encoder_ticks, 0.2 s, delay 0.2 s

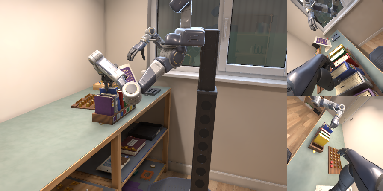R joints 78 67 -46 109 101 -101 -36, 384 -297 294, 14 0 -99, 46 88 7, 96, tips 15 -28 114, 21 121 115, 4 122 116, -13 122 113, -28 117 92. L joints 45 59 -58 88 94 -96 -62, 460 139 186, 4 -11 -99, 13 99 -10, 15, tips 14 -27 124, 15 -67 125, 7 -45 62, -10 -43 56, -22 -42 51. Torso joints 630. Base. Camera -56 1622 590, 19 -94 -28, -98 -20 2
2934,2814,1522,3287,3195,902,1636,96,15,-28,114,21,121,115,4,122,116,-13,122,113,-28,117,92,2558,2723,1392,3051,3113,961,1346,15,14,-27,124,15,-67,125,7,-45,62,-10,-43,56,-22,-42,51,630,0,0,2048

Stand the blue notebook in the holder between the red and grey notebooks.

2934,2814,1522,3287,3195,902,1636,96,15,-28,114,21,120,115,4,121,116,-13,122,113,-28,118,91,2590,2691,1341,3148,3043,999,1366,0,19,-58,112,21,-37,113,7,-45,63,-11,-43,56,-21,-41,51,630,0,0,2048
